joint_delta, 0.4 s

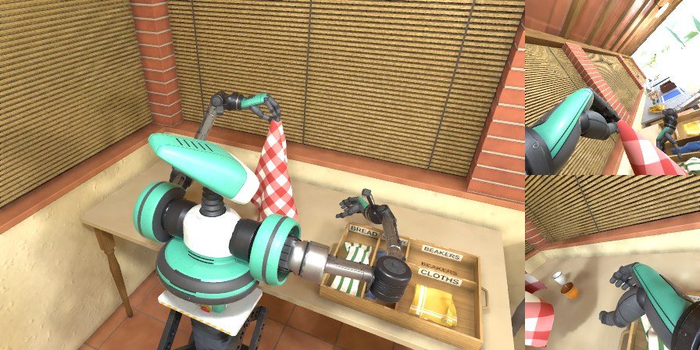R joints 51 80 -53 98 136 -39 2, 517 -272 1017, -5 82 -57, 100 6 0, 59, tips 15 10 125, 21 84 125, 4 84 125, -13 85 122, -27 87 110. L joints 82 22 -22 98 93 -69 -7, 457 -12 1388, 18 -71 -68, -19 65 -74, 0, tips 15 -36 125, 21 -49 125, 4 -47 125, -13 -47 121, -28 -49 110. Torso joints 274. Base. Camera -645 -499 1915, 76 37 -54, 44 -90 -1

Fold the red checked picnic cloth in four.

R499494503493506494486501t500500500i500499500m500500500r500499500l500499500 L494496515484535482472500t501490497i499506498m500502499r500500500l500500500 B500500500
